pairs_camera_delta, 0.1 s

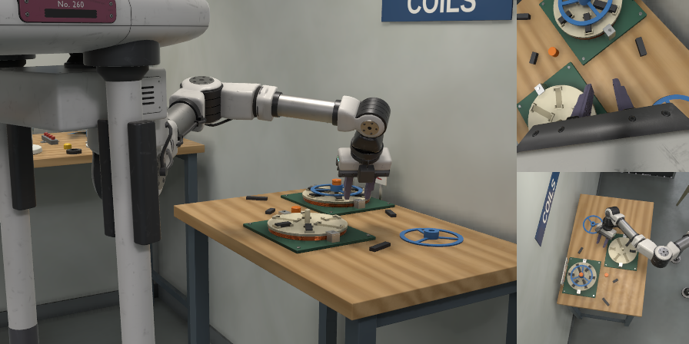R 224 48 1604, -4 71 70, 100 -1 7, 36. Base. Camera 441, 0 -98 -20

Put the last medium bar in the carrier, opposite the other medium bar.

position x=+36 y=+1 z=+38 rotation rx=+0.5 ry=-0.9 rz=-0.7 | base forward=+0 left=+0 turn_left=+0.0
